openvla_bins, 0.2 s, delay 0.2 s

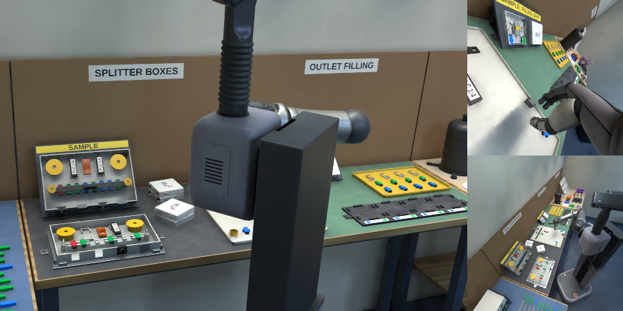R 180 103 1923, -7 94 35, 87 -12 49, 26, tips 12 20 105, 20 58 105, 5 58 105, -8 34 55. Base. Camera 857, 6 -93 -36

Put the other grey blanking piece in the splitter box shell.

130 136 132 128 128 127 80 128 128 128 128 128 128 128 128 128 128 128 128 128 128 128
